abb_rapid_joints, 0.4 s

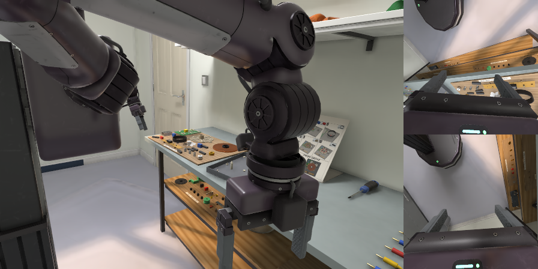R joints 53 133 -63 126 -73 18 -164, 201 -519 213, 0 0 -100, 97 -25 0, 110. L joints 52 93 -59 86 -75 27 58, 407 499 151, 18 -40 -90, 49 83 -28, 110. Torso joints 760. Base. Camera -28 -688 466, 55 79 -27, 83 -56 2
T_ROB_R: MoveAbsJ [53.0,132.8,-63.1,125.6,-73.5,18.1,-164.2], vmax, fine, tool0;
T_ROB_R: g_MoveTo 110.0;
T_ROB_L: MoveAbsJ [52.3,92.7,-59.2,85.8,-74.7,26.9,58.4], vmax, fine, tool0;
T_ROB_L: g_MoveTo 110.0;
Set_torso [759.8];
Set_base [0.0,0.0,0.0];

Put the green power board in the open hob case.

T_ROB_R: MoveAbsJ [53.0,132.7,-63.8,125.6,-73.0,17.7,-164.3], vmax, fine, tool0;
T_ROB_L: MoveAbsJ [68.4,81.2,-77.1,77.0,-77.3,21.4,37.3], vmax, fine, tool0;
Set_torso [762.9];
